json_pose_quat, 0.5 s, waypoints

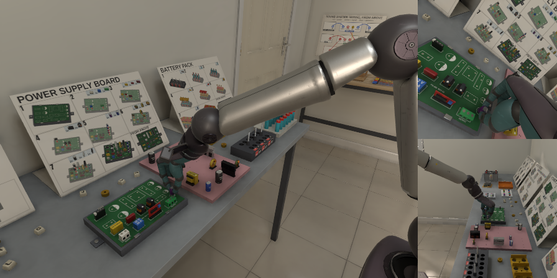R 609 163 829, -1 0 -100, 100 4 -1, 2, tips 15 34 124, 16 56 125, 7 45 63, -10 43 56, -22 42 51. Base. Camera 182 515 1251, 58 -68 -45, -76 -65 2
{"arm": {"position": [0.609, 0.163, 0.829], "rotation": [0.006, -0.692, -0.722, 0.004], "gripper": 0.002, "thumb": [0.015, 0.034, 0.124], "index": [0.016, 0.056, 0.125], "middle": [0.007, 0.045, 0.063], "ring": [-0.010, 0.043, 0.056], "little": [-0.022, 0.042, 0.051]}, "base": [0.000, 0.000, 0.000]}

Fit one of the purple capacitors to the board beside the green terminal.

{"arm": {"position": [0.610, 0.162, 0.825], "rotation": [0.008, -0.692, -0.722, 0.004], "gripper": 0.000, "thumb": [0.016, 0.046, 0.120], "index": [0.018, 0.044, 0.121], "ring": [-0.010, 0.042, 0.056], "little": [-0.021, 0.042, 0.050]}}
